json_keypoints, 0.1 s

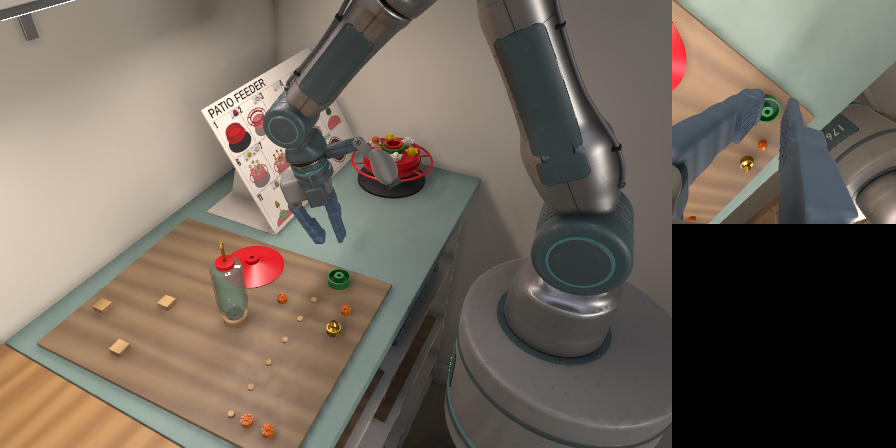R 430 -5 99, -23 -14 -96, -85 -46 27, 21. Base. Camera 64 645 694, 39 -69 -61, -88 -48 -1
{"arm": {"points": [457.9, 11.6, 214.7, 447.5, 4.2, 93.6, 412.4, -14.8, 104.8]}, "base": [0.0, 0.0, 0.000]}

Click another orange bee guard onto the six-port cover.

{"arm": {"points": [444.8, 76.5, 206.7, 434.0, 69.5, 85.6, 399.9, 48.9, 96.9]}, "base": [0.1, 0.0, 0.000]}
